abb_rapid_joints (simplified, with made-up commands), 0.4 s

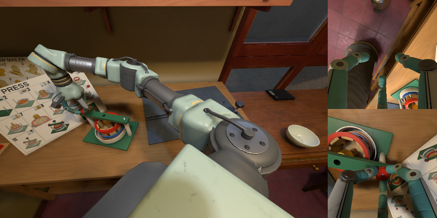R joints 86 14 -74 60 -145 126 167, 624 -109 163, 0 0 -100, 98 21 0, 24, tips 0 -18 145, 18 6 146, -18 13 147. L joints 98 54 -84 106 -126 125 20, 472 296 217, 0 0 -100, 98 18 0, 60, tips 0 38 147, 33 -19 147, -33 -19 146. Torso joints 364. Base. Head -49 46. Camera 79 -59 579, 45 -53 -72, -76 -65 0
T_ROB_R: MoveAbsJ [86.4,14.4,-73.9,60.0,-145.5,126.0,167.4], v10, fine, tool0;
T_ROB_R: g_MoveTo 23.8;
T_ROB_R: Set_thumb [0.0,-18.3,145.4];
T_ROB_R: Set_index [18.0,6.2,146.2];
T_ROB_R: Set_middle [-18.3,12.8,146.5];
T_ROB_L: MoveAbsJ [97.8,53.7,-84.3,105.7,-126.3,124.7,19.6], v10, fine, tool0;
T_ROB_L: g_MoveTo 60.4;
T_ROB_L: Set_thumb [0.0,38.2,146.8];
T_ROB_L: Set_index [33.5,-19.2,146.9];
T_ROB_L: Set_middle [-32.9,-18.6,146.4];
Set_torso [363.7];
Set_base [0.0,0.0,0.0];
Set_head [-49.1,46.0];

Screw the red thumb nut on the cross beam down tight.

T_ROB_R: MoveAbsJ [86.7,14.7,-74.6,59.8,-144.4,125.3,164.6], v10, fine, tool0;
T_ROB_R: g_MoveTo 10.1;
T_ROB_R: Set_thumb [0.0,-17.3,145.4];
T_ROB_R: Set_index [16.6,6.5,146.2];
T_ROB_R: Set_middle [-17.8,11.5,146.6];
T_ROB_L: MoveAbsJ [97.9,53.6,-84.3,105.7,-126.3,124.8,19.6], v10, fine, tool0;
T_ROB_L: g_MoveTo 60.3;
T_ROB_L: Set_thumb [0.0,38.6,146.9];
T_ROB_L: Set_index [33.3,-19.2,147.0];
T_ROB_L: Set_middle [-33.0,-18.8,146.3];
Set_base [0.0,-0.1,0.0];
